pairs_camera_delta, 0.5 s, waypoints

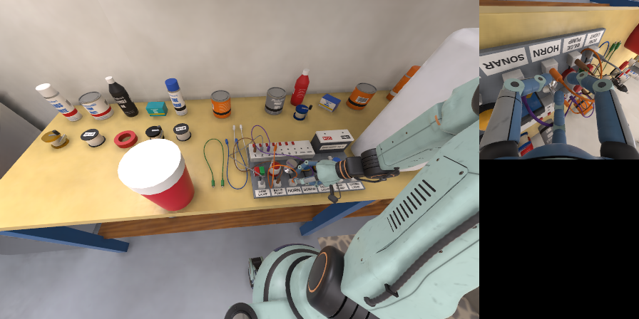R 240 72 639, -58 24 77, -69 -65 -32, 29, tips 0 -22 146, 20 12 146, -20 12 147. Base. Head -5 55. Camera 639, 0 -57 -82

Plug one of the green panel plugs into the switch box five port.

position x=+7 y=-25 z=-98 rotation rx=-11.3 ry=+4.2 rz=+1.7 grip=-1 thumb thumb_x=+0 thumb_y=+0 thumb_z=+0 index index_x=+0 index_y=+0 index_z=+0 middle middle_x=+1 middle_y=+0 middle_z=+0 | base forward=+0 left=+0 turn_left=+0.0
